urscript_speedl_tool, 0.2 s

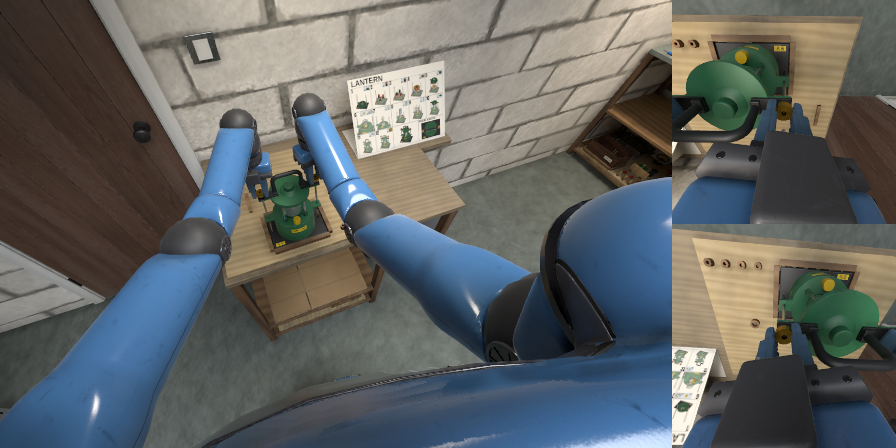R -63 647 605, 0 100 0, -81 0 -59, 23. L -216 647 546, 0 100 0, -98 0 -19, 22. Base. Camera 885, 0 83 56, 100 0 0

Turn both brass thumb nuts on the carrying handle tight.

speedl(in_tool([0.000, 0.000, 0.000, 0.00, 0.00, 0.04]), a=5) # right
rq_move(153) # right
speedl(in_tool([0.000, 0.000, 0.000, 0.00, 0.00, 0.00]), a=5) # left
rq_move(153) # left
set_base([0.000, 0.000, 0.00])
